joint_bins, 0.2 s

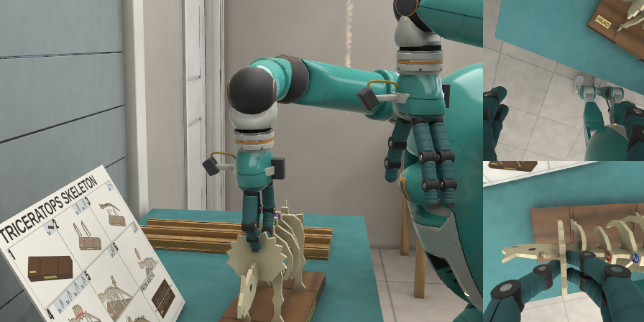R joints 128 14 -82 59 -75 92 8, 493 136 181, -5 -5 -100, -43 -90 6, 0, tips 0 -10 145, 12 8 147, -12 8 147. L joints 106 107 -46 134 -54 102 -30, 312 297 299, -1 -1 -100, 0 -100 1, 126, tips 0 75 145, 12 -74 147, -12 -74 147. Torso joints 393. Base. Camera 689 1082 485, -18 -97 -18, -98 18 0

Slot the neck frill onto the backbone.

128 128 128 128 128 128 128 6 128 122 130 128 134 130 128 135 130 128 128 128 128 128 128 128 255 128 128 128 128 128 128 128 128 128 128 128 128 128
